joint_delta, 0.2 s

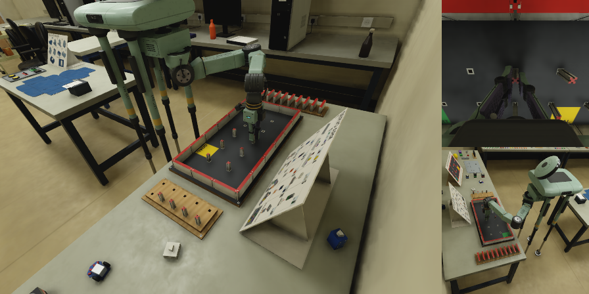R joints -52 95 86 118 84 91 115, 654 -53 810, 0 0 -100, -1 -100 0, 11. Torso joints 594. Base. Camera 1001 -729 1382, -48 60 -64, 82 57 -7

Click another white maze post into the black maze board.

R500501498500498501495514 B500500500
